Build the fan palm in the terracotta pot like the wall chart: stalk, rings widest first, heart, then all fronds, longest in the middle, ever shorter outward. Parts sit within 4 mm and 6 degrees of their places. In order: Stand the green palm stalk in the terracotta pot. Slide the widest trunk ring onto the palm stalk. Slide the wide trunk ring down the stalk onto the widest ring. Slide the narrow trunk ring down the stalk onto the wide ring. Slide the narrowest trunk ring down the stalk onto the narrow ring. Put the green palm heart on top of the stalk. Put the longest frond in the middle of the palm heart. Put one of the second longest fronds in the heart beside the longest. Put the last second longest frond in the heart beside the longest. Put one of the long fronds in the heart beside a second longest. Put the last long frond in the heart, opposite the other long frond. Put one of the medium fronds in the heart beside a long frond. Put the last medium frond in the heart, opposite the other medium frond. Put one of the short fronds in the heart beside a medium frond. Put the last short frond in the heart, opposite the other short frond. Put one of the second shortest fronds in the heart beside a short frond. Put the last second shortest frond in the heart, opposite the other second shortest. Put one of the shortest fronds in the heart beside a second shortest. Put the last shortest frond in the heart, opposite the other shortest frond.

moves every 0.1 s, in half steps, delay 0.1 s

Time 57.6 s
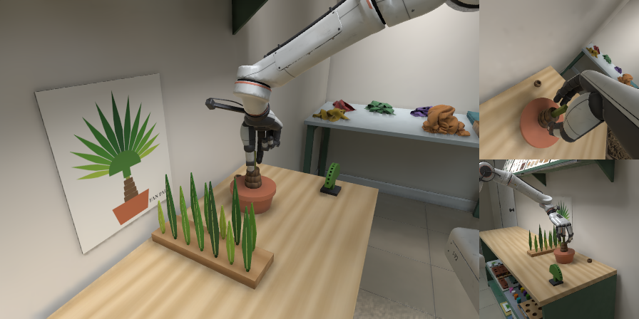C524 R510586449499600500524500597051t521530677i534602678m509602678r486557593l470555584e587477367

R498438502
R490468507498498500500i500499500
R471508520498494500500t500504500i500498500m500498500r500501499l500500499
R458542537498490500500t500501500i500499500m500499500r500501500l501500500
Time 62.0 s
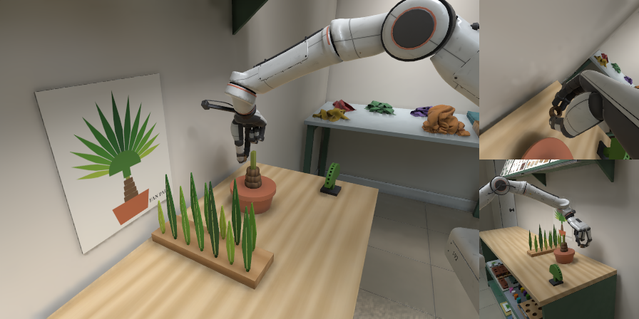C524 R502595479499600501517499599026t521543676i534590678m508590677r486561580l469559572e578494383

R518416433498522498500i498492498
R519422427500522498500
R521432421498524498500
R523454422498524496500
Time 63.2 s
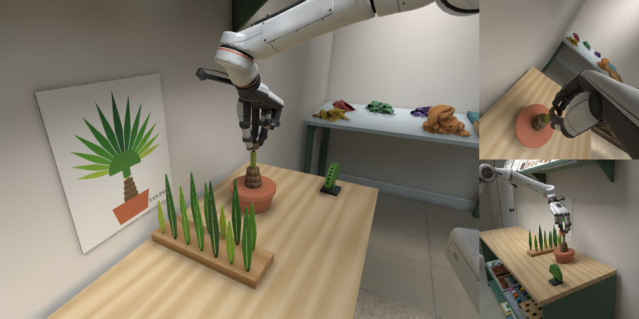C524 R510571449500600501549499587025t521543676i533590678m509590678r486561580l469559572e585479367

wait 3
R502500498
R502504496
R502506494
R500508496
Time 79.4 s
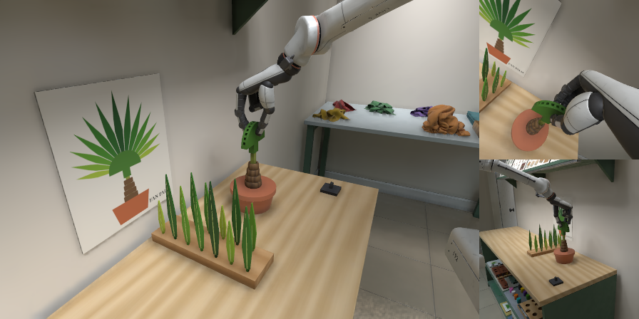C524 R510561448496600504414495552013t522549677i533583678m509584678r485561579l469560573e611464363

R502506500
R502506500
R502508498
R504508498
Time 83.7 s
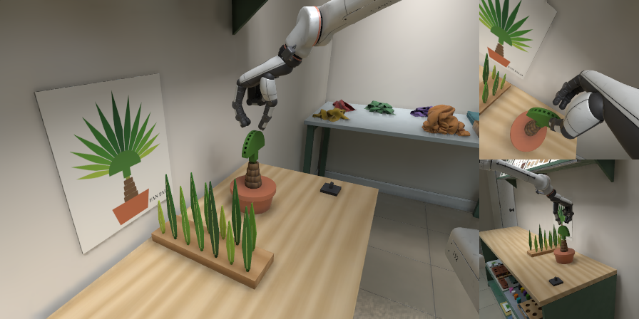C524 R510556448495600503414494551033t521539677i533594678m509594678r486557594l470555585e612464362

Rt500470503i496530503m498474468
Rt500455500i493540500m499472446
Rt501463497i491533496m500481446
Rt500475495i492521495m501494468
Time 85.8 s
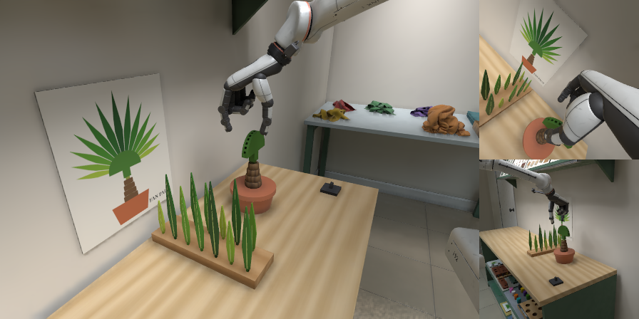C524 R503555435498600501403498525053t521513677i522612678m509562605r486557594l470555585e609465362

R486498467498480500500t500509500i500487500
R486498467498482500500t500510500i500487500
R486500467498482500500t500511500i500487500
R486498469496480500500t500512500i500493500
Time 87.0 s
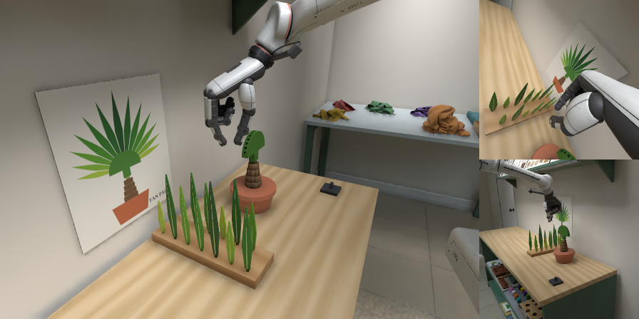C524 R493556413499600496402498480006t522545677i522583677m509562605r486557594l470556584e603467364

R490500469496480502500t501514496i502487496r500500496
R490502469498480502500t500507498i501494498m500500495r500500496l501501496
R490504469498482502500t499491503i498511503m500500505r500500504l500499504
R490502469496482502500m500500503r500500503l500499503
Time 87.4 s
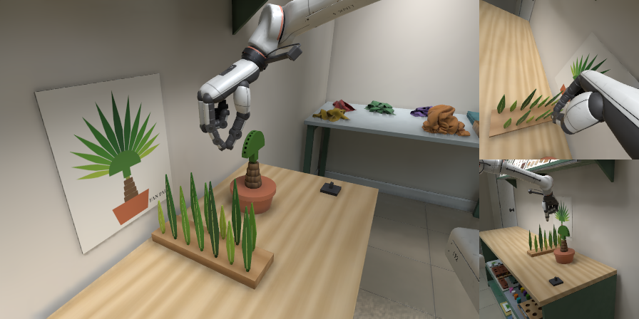C524 R491557405498600495407497464000t522556674i524574675m509562599r486557589l470556580e600469365

R490504469496480502500i498510503m500500503
R490504469496480502500m500500502r500500502l500500501
R490504469498482502500
R492504470498482504500
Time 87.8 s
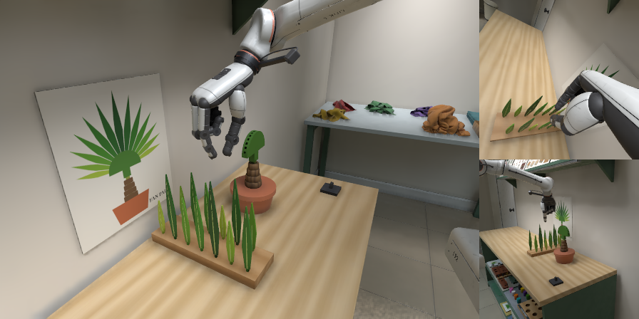C524 R488558398498600493413494450004t521548676i522585678m509562605r486557593l470555584e597471366

R492506468496480504500
R492506468496480504500
R492506468496482502500
R494508470498482502500
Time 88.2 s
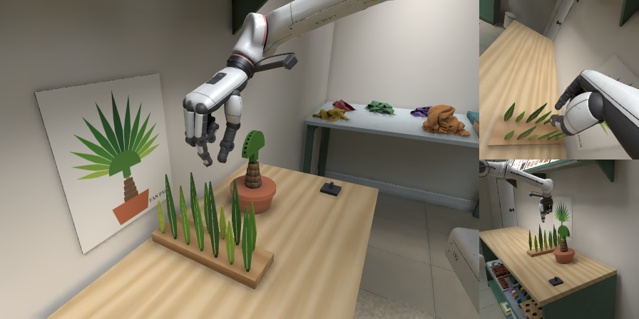C524 R486559392496599491422491438005t521548676i522585678m509562606r486557594l470555584e594473366

R494510472498484502500
R494508474496484502500
R495506476496486502500
R497508480498488502500
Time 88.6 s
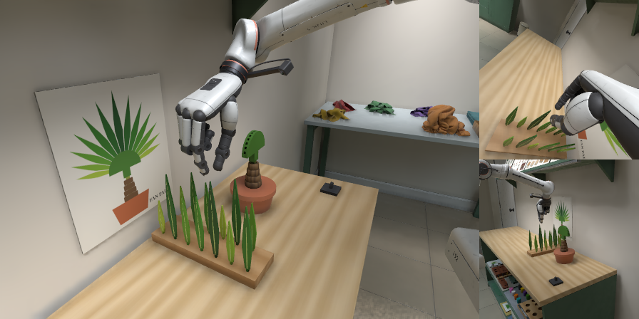C524 R484561386496599489431489429005t521548676i522585678m509562606r486557594l470555584e590475367

R499506484500492502500
R501504490500492502500
R502500494
R502500498498498500500
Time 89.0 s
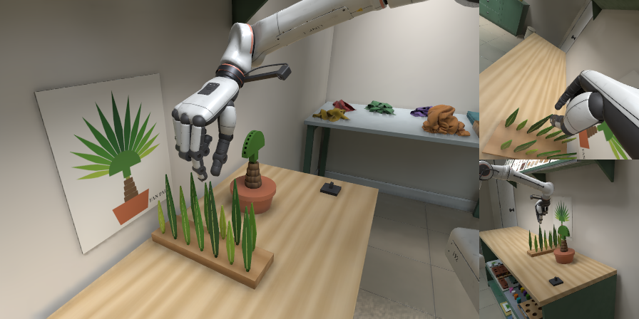C524 R483563383495599488436488424005t521548676i522585678m509562606r486557594l470555584e589476367

hold
R502498500
hold
hold
R502520500
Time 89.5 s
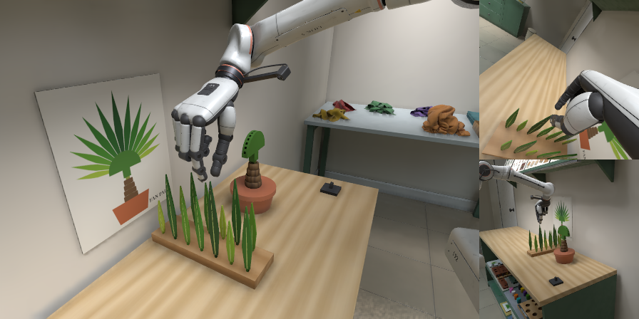C524 R483563382495599487436487424005t521548676i522585678m509562606r486557594l470555584e588476367

R504544500
R504562498
R502562498t500503500i500497500
R504550498t500505500i501495500
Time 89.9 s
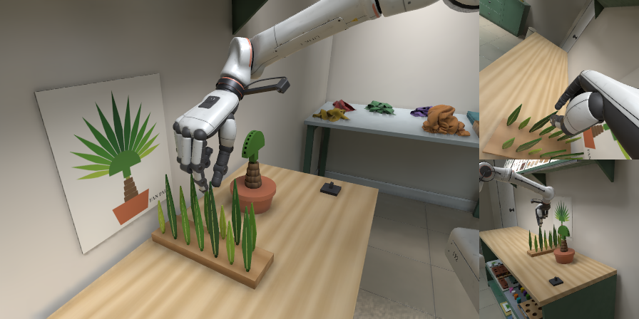C524 R484571382496599487436487424005t521548676i522585678m509562606r486557594l470555584e586478368

R504534500i501495500
R502516500t500504500i501495500
Rt500503500i500495500
Rt500503500i500495500
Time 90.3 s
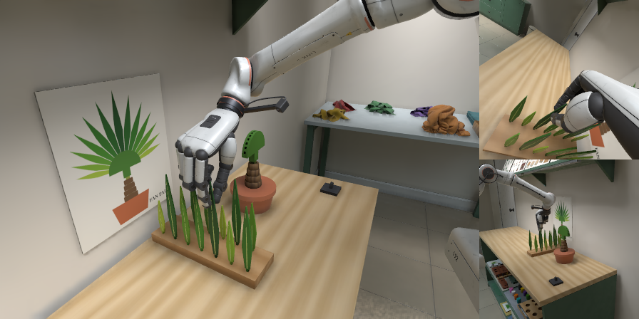C524 R484580382496599487436487424000t522553676i523580678m509562606r486557594l470555584e584480369

Rt500504500i501495500
Rt500503499i501496498r500500499
Rt501509497i502490496m500500496r500501497l500501498
Rt501515494i502485493r500500496l501501496
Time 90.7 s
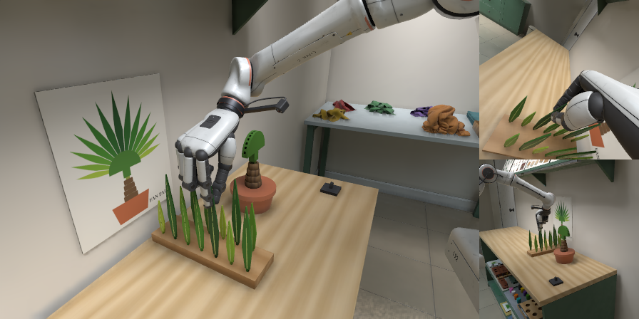C524 R484579382495599487436487424000t522554677i523576679m509562606r486557594l470555584e584480369

Rt502516494i503483493m500500495r500500496
Ri503483494m500500495r500500496l501501496
Rr500500496l501501497
Rm500500496r500500496l501501497
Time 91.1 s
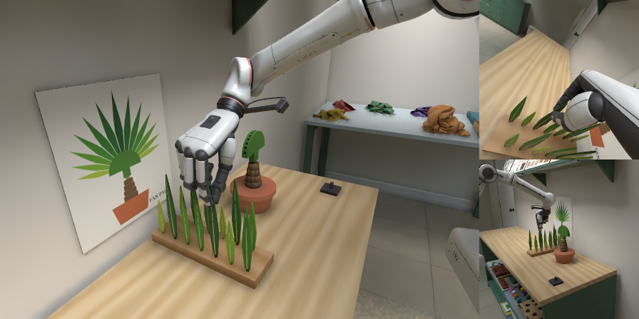C524 R484579382495599487436487424000t522556676i524575678m509562600r486557589l470556580e584480369

Rt501516495m500500496r499501496l500501497
hold
Rm500500496r500501496l500501497
R502494500t502516494m500500496r500501496l500501497
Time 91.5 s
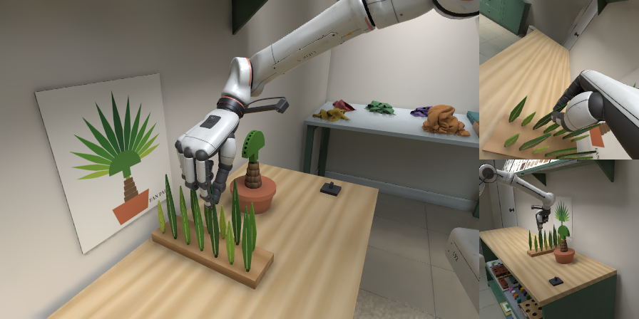C524 R484579382495599487436487424000t522555676i524575678m509562595r486558585l470558576e584480369

R502476500
R502456502m500501497r499502498l500501498
R505436512498512498500
R505422524498526496500
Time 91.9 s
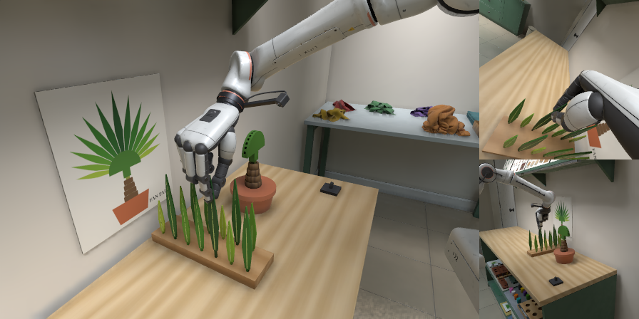C524 R484575382495599487436487424000t522556676i524575678m509563590r486559580l469559573e586479369

R508412534498534496500r500502499
R510412537498538496500
R513414543498538496500
R515418549500538496500
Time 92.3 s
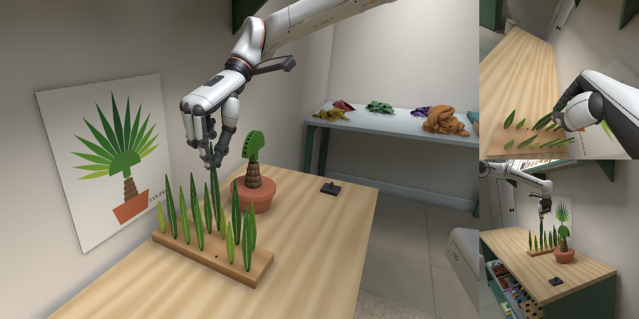C524 R485557389495599486419488442000t522555676i524575678m509564589r486561579l469560572e594472366

R520424557502538498500
R524430559504538498500
R528438562504538498500
R530444562504538498500
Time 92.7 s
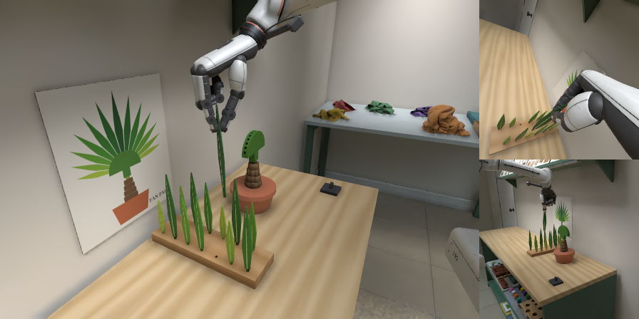C524 R488541401494599488406490468000t522555676i524575678m509564589r486561579l469560572e603467363

R534448564506538498500
R536450564506538498500
R536452564506538498500
R536454564506538500500
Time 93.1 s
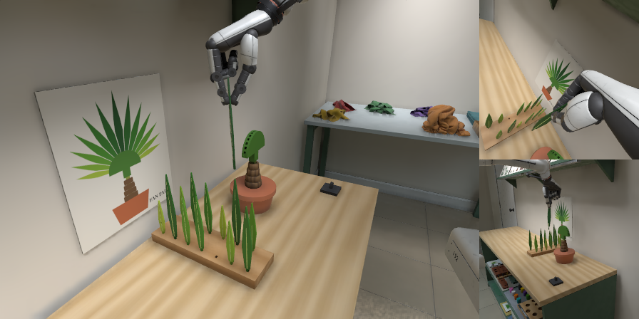C524 R495529416493599492400493497000t522555676i524575678m509564589r486561579l469560572e610464360

R538456566506538500500
R538458564506538502500
R538460564506538502500
R536462562506538502500
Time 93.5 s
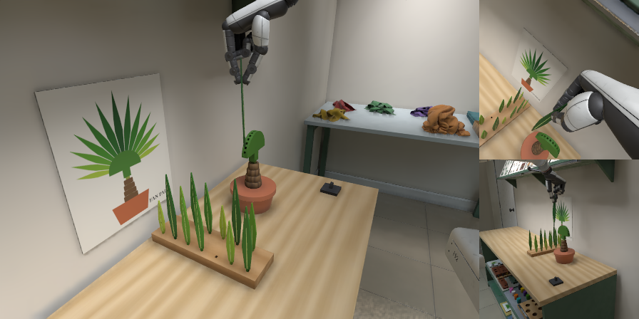C524 R502520431491600497404492525000t522555676i524575678m509564589r486561579l469560572e615462358

R536466562506536502500
R532470556506534502500
R525480543508528501500
R516494527506518502500
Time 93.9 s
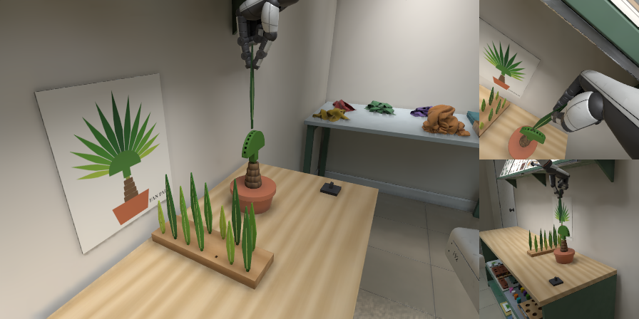C524 R509513445488599502415489551000t522555676i524575678m509564589r486561579l469560572e618461356

R509514511504510500500
R504530504
R500522498
R502506498
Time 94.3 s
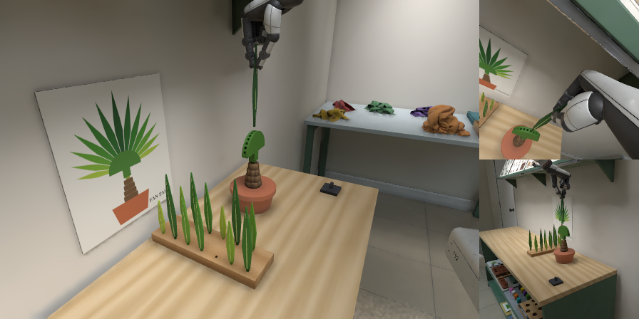C524 R511514449488599505420487558000t522555676i524575678m509564589r486561579l469560572e619460355

hold
Rt503516495i502484494
hold
hold
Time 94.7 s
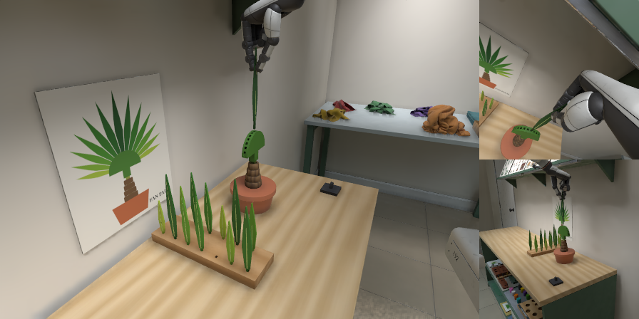C524 R511516449488599506420487558000t522555676i524575678m509564589r486561579l469560572e619460355

hold
R500500498
R500502496
R502504496
R502504496
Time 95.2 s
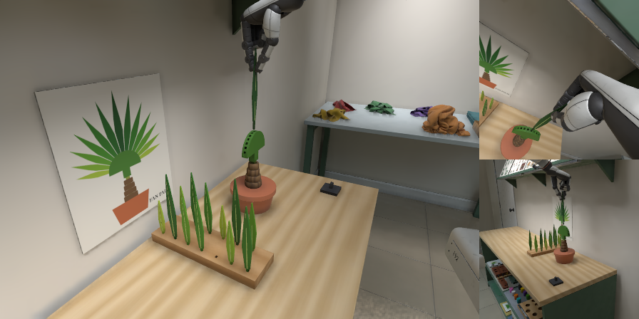C524 R511516449488599506420487558000t522555676i523575678m509564589r486561579l469560572e619460355

R502504498
R502506498
R502506500
R502504500
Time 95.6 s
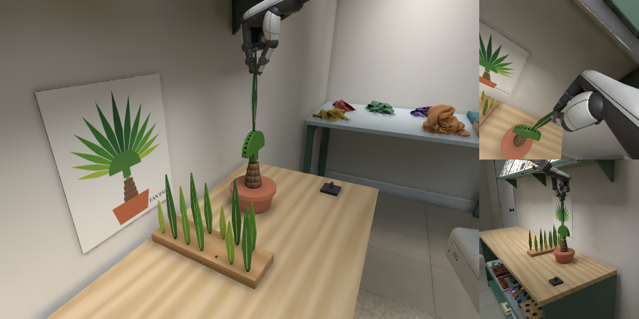C524 R511518449489599506420487558000t522555676i523575678m509564589r486561579l469560572e619460355

R502506500500498500500
R500508498
R500508500500498500500
R500508500500498500500
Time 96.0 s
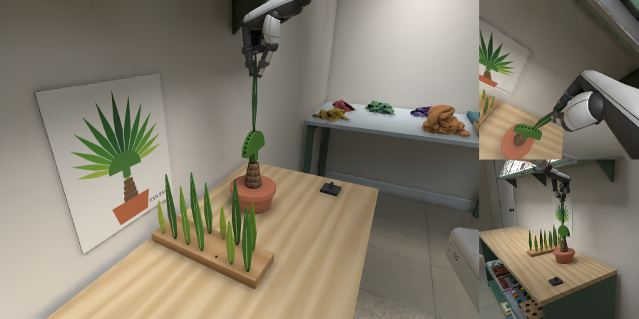C524 R511519449489599506419487558000t522555676i523575678m509564589r486561579l469560572e618460355

R502510500500498500500
R500510500
R500510498
R502510498
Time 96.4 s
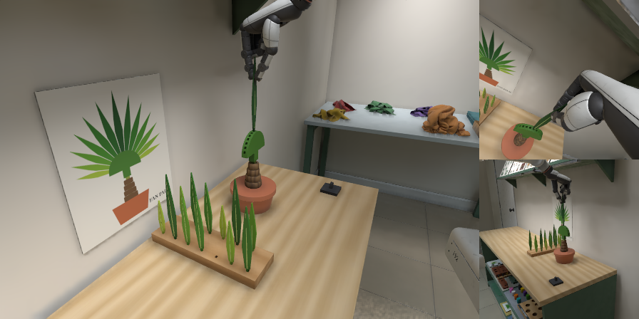C524 R511522449489599505418488556000t522555676i523575678m509564589r486561579l469560572e618461356

R502506498
R502502500
hold
hold
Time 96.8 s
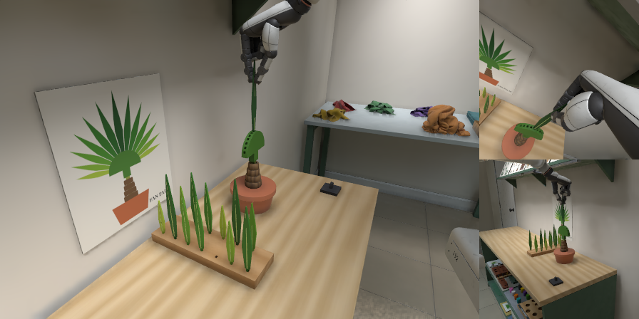C524 R510524449489599505418488556000t522555676i523575678m509564589r486561579l469560572e618461356

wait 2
Rt501508497i501492497
Rt500499500i500499500
Ri500501500
Rt500499500i500502500
Rt501499500i500502500
Rt500498500i499503500
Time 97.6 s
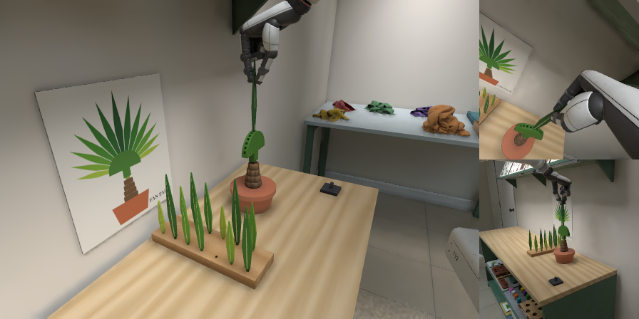C524 R510524449489599505418488556000t522553676i523577678m509564589r486561579l469560572e618461356

Rt500495500i499507500m500499506r500498505l501498505
Ri499506500l500498504
Rt500498500m500499511r500497509l501497508
Rm500500506r500499506l500499505
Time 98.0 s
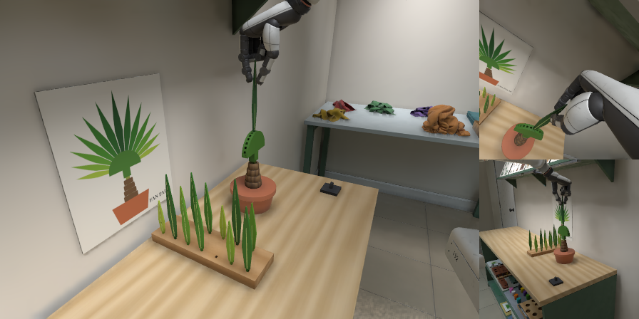C524 R510524449489599505418488556003t521549676i522582678m509563595r486559584l469558576e618461356

R504484502t500499500i500502500m500502505r500500505l500500504
R509460509m500500503r500500503l500500502
R513444515m500500503r500500503l501500502
R515440515500498500500l501500502
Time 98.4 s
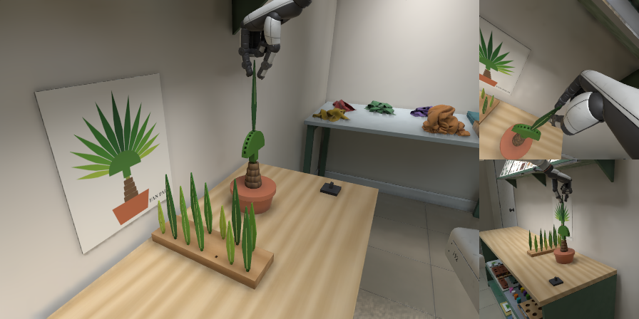C524 R511518451489599506418487556005t522548676i522585678m509563602r486558591l469556581e618461356

R523454511500494498500m500500502r500499502l501500502
R536476502502486498500
R543494489502478498500m500499502r500499501l500499501
R543500475502474496500l500499501
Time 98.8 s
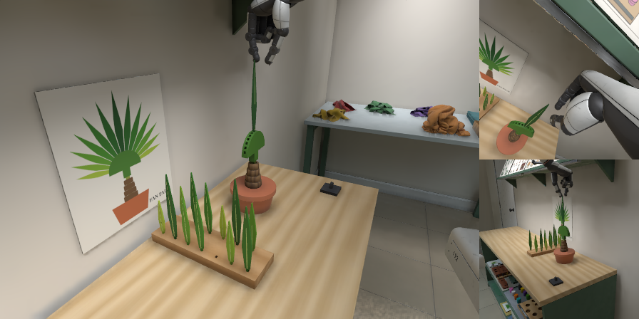C524 R517511452489599506414488550005t522548676i522585678m509563604r486557593l470556584e619461357

R530504462500470496500
R509512451500466496500
R487522447500464498500
R466532444500462498500
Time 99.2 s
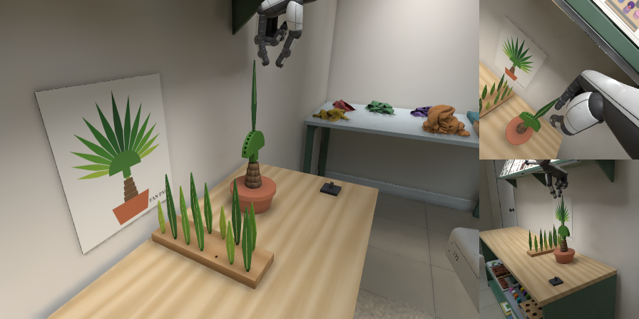C524 R522513444490599505405489528004t522548676i522585678m509562606r486557593l469555584e622460355

R450540443498460498500
R441548448498460500500
R433556448498462502500
R429560450498462502500
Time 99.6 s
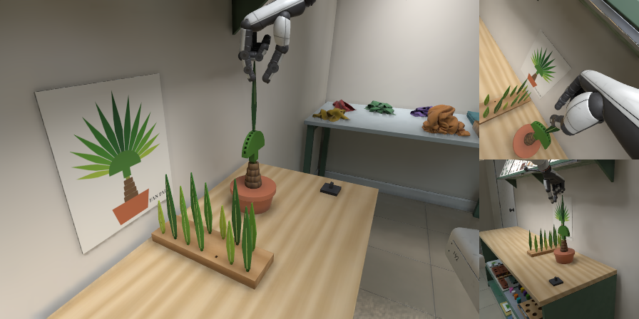C524 R511522432490599503401490498004t522548676i522585678m509562606r486557594l469555584e618461358

R427562452498462502500
R425566453498462504500
R421568453498464506500
R421566455498466504500
